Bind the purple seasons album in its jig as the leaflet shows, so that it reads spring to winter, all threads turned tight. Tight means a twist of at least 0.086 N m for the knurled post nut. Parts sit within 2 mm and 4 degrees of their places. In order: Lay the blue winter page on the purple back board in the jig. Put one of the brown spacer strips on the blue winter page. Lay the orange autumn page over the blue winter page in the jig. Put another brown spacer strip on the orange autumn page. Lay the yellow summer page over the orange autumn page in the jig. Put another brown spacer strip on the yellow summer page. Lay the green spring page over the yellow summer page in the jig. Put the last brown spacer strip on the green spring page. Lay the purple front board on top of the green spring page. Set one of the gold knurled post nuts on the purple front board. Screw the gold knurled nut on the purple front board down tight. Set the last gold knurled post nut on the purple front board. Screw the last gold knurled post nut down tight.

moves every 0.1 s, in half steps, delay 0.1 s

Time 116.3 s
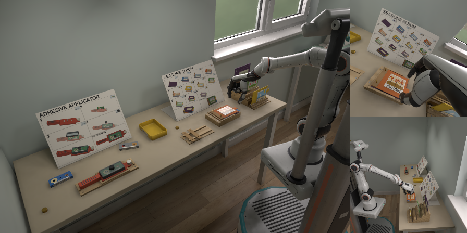C533 R588697605477597492446494584034t521527677i521601678m509562605r486557594l470556585e666603497

R597480552490500516500t500510500i501488500
R596490556490500516500t500511500i501488500
R597494560490502516500t500511500i500494500
R597498558488502516500t500511500i500496500
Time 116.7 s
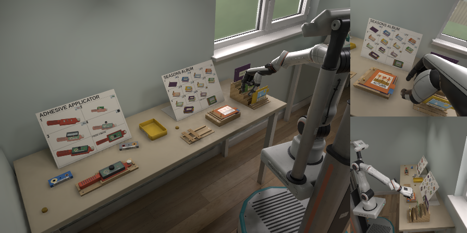C533 R608692616463592486447492585014t521539677i522586678m509562605r486557594l470556585e660602506

R597498558488502514500t500500499i500497499
R597498558488502514500t500503498i501493498m500500497r500500497l500500497
R598498556488502516500t500503500i500499500m499500500r499500500l500499500
R598498556490502516500t500503500i500499500r499500500l501500500
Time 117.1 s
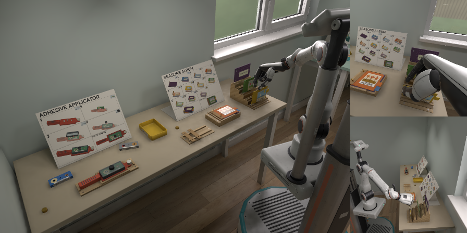C533 R629691629452585480450492586005t522545675i523580677m509562604r486557592l470556583e663603524

R595498558490502516500t500505499i500497499m500500497r500501498l500501498
R587506556488502518500t500500501i500502501m500500501r500500501l500500501
R579518556487502520500t500499500i500501500r500500501l500500501
R560530551487502520500t500502500i500498500m500499500r500500499l501500500
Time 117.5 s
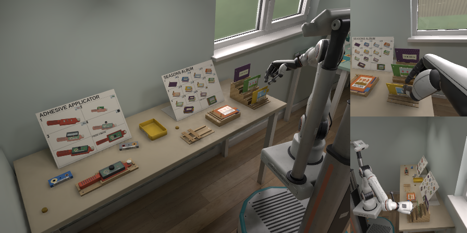C533 R648690641440576475453492588002t522549676i523581678m509562604r486557593l469555584e674609544

R537540542488502518500t500501500i500502500m500500501r500500501l501500500
R513536524493502513500r500500501
R498526508497502505500i499504501l500500501
R494512499
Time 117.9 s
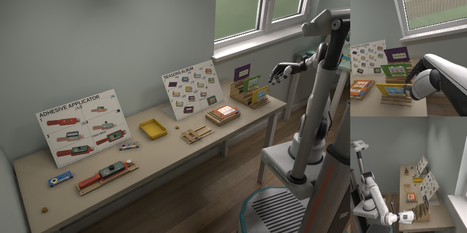C533 R655697649431566471455492589002t522549676i523583678m509562606r486557594l470555584e680616555

R497506497500500500500
hold
hold
hold
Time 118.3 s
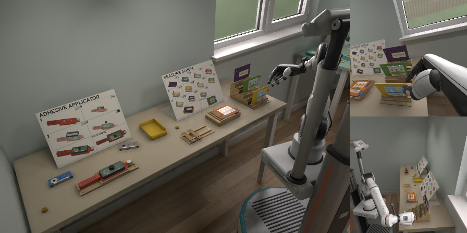C533 R655699649431566471455492589003t522549676i522584678m509562606r486557594l469556584e680616555

hold
hold
R497498497
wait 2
R499498498
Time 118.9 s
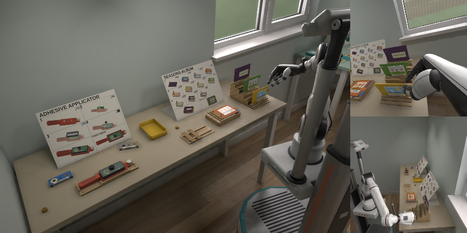C533 R654699649431566471455492589003t522549676i522584678m509562606r486557594l469556584e680616555

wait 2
R489506493499502498500
R476514490
R472518489
R476518490500500498500
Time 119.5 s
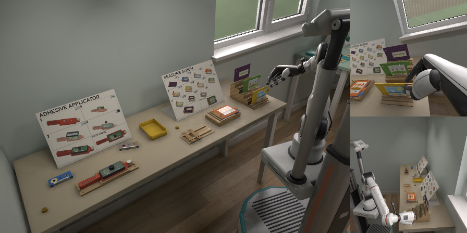C533 R651701648431567471456494589003t522549676i522584678m509562606r486557594l469556584e678615554

R481514491
R485510492
R491506494
hold
